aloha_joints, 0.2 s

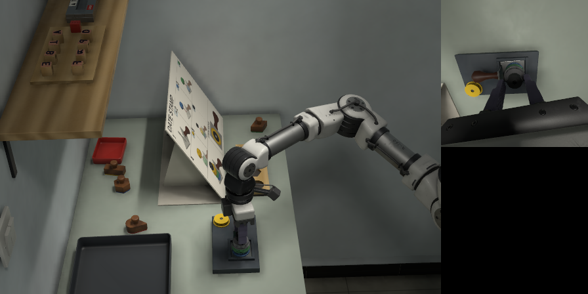R joints 53 106 -87 95 107 -91 30, 765 -35 84, 0 1 -100, -22 98 1, 37. Torso joints 506. Base. Camera 757 1282 1351, 3 -80 -60, -100 -2 -3
[0.925, 1.858, -1.524, 1.653, 1.865, -1.583, 0.515, 0.34, 0.506, 0.000, 0.000, 0.000]

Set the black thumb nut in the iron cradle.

[0.928, 1.900, -1.561, 1.651, 1.908, -1.543, 0.988, 0.34, 0.505, 0.000, 0.000, 0.000]
